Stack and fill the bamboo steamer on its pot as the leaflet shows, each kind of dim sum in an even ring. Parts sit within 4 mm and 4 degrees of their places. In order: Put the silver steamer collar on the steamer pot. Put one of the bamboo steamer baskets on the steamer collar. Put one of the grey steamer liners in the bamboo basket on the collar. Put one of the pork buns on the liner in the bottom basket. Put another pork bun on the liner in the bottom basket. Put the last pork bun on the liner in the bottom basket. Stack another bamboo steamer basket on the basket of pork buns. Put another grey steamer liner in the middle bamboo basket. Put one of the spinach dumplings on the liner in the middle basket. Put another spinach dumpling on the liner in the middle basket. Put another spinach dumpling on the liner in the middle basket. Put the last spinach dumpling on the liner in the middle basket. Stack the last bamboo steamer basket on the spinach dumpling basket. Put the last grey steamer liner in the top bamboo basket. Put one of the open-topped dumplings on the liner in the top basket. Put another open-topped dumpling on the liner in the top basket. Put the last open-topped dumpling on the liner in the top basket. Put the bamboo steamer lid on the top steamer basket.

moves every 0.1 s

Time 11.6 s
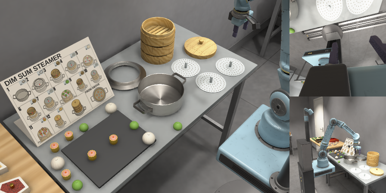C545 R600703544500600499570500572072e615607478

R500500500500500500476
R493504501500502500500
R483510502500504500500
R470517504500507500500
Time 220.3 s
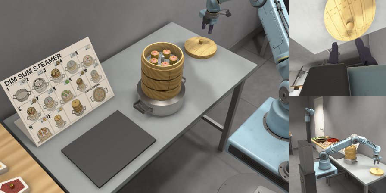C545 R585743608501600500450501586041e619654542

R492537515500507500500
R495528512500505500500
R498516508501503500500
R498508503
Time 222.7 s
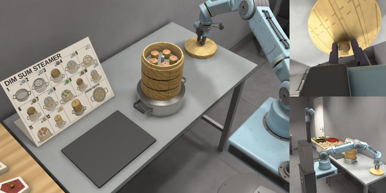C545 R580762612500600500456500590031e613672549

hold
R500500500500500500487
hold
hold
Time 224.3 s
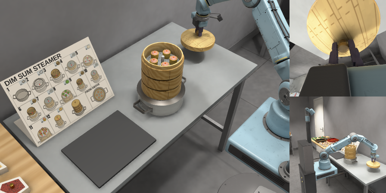C545 R571738597500600500468500595024e610649537

R480462467500508500500
R479462468500508500500
R479462468499508499500
R479462468499508499500
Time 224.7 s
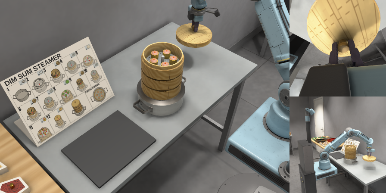C545 R562721583501600500480500598024e606636525

R479462468500508500500
R479462468500508500500
R479462468500508500500
R479462467500508500500
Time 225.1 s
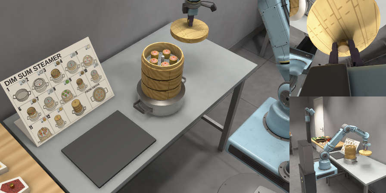C545 R555707570501600500491500600024e604626512

R480463467500508500500
R479465467499509500500
R476475464499509500500
R474485460500510500500
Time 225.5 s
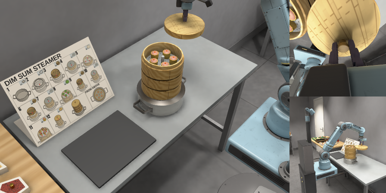C545 R544691554500600500506500600024e602619501

R472491457500511500500
R472493456500511500500
R471494454500511500500
R471495454500511500500
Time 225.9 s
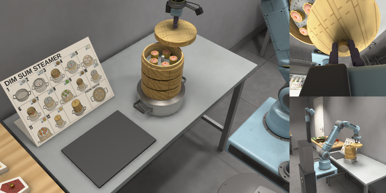C545 R533688534500600500523500597024e598617491

R472497456500511500500
R474500458500510500500
R479506466500508500500
R485510476499506500500
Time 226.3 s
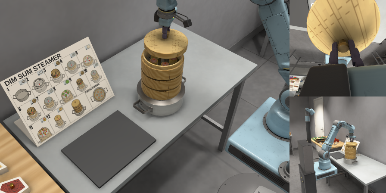C545 R523687518500600500536499593024e593616484

R491509486499504500500
R496504492
R498501497
R499500499500500500500
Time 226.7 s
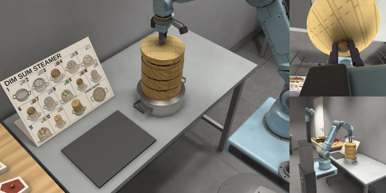C545 R519691512500600500540500592024e591617483

hold
hold
hold
R502505502
R503510503501500500500
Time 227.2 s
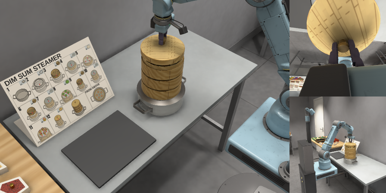C545 R519692512500600500540500592024e591617483

R502510502
R501508500
R500506500
R500505500
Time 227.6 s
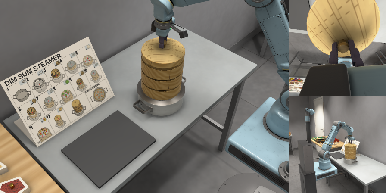C545 R520695513500600501540499591024e590618484

R500503500
R500502500500500500513
hold
hold
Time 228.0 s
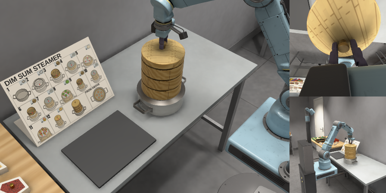C545 R520697513500600500540499591035e590618484

hold
hold
R500499499
R499496498
R499486498
